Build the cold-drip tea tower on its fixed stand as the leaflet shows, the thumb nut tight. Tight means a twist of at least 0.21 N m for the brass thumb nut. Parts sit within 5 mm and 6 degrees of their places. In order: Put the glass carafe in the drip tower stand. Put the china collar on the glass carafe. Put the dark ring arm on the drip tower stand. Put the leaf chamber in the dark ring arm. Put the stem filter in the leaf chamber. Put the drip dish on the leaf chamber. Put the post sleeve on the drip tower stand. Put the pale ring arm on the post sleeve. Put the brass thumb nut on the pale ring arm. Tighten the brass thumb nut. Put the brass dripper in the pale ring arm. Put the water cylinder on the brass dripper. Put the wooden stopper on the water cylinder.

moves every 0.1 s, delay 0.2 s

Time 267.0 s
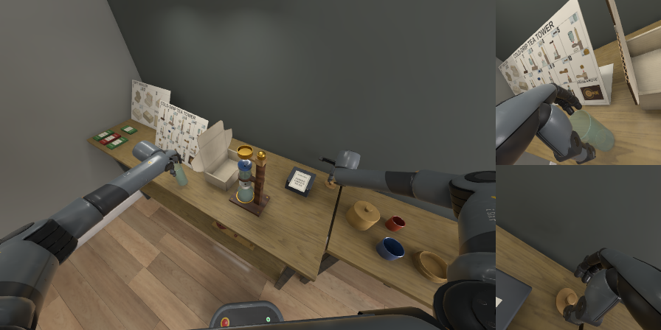C546 R608659383499600500559501580053t517512623i527581624m506581625r487540566e609564287 L411650387500600500506500400065t517494624i527412625m506412625r487460567e397588275 E496546

Lt500496500i500504500m500505500
Lt500496500i500504500m500505500
Lt500496500i500505500m500505500
Lt500496500i500505500m500505500
Lt500496500i500505500m500506500
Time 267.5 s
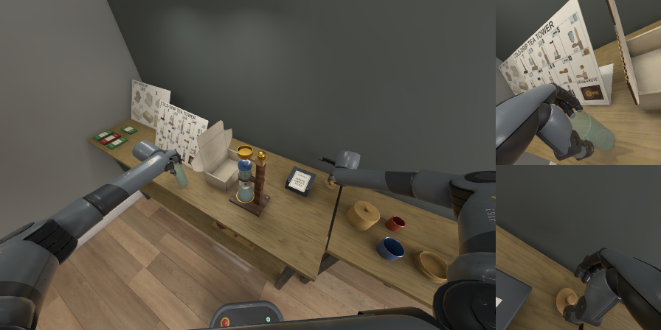C546 R608659383499600500559501580053t517512623i527581624m506581625r487540566e609564287 L411650387500600500506500400052t517488624i527418625m506420625r487460567e397588275 E496546

Lt500501500i500505500m500501500
Li500502500
Lt500493499i500502499m500504498r500500499
Lt501484498i500505499m500507498r500500497
Lt501479497i499508499m500510498
Lm500509498r500500497
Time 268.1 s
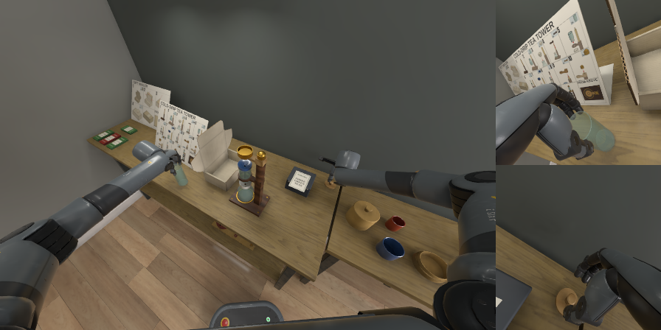C546 R608659383499600500559501580053t517512623i527581624m506581625r487540566e609564287 L411650387500600500506500400047t517487624i526423625m506424624r487460567e397587275 E496546

Lt501481497i499510499m500511498r500500497
Lm500511497r500500497
Lr500500497
Lr500500497
L500498499
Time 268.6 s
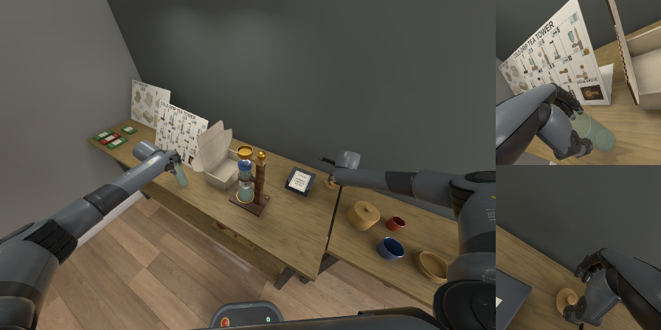C546 R608659383499600500559501580053t517512623i527581624m506581625r487540566e609564287 L411650387500600500506500400044t517485624i526424625m506424625r487460562e397588275 E496546

L500488499t502481497r500499497
L500476500e491488498
L500464500
L500456499500501500500r500499499
L500450499500502500500
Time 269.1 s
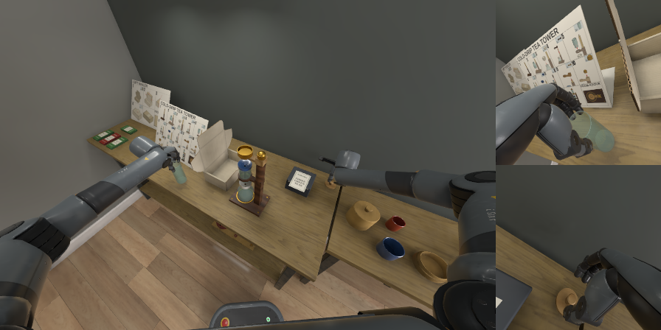C546 R608659383499600500559501580053t517512623i527581624m506581625r487540566e609564287 L411643387500600500506500400044t517485624i526424625m506424625r487459558e395585274 E496546

L500448499
L500448499500502500500
L501448499
L506449498500501500500
L512450496499501500500e498479507
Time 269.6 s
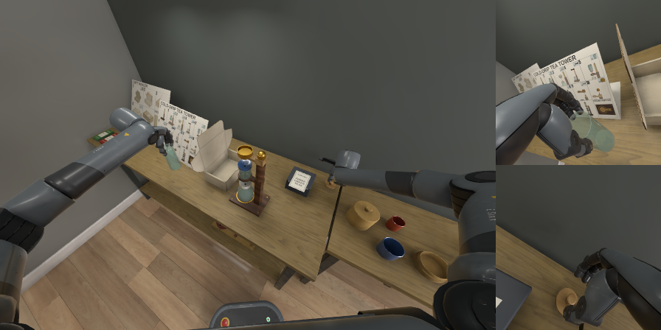C546 R608659383499600500559501580053t517512623i527581624m506581625r487540566e609564287 L411615387500600501503501400044t517485624i526424625m506424625r487458557e389575274 E496546

L521454494499502500500
L529459492
L537467490500501500500
L542473489500502500500
L545477488
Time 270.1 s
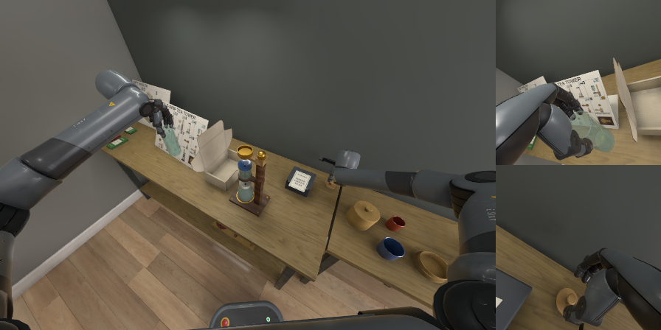C546 R608659383499600500559501580053t517512623i527581624m506581625r487540566e609564287 L422590384500600500501500400044t517485624i526424625m506424625r487458557e389566277 E496546

L546479488500501500500
L546480488500502500500
L546480488e514492516
L546480487499502500500e516490517
L546480487
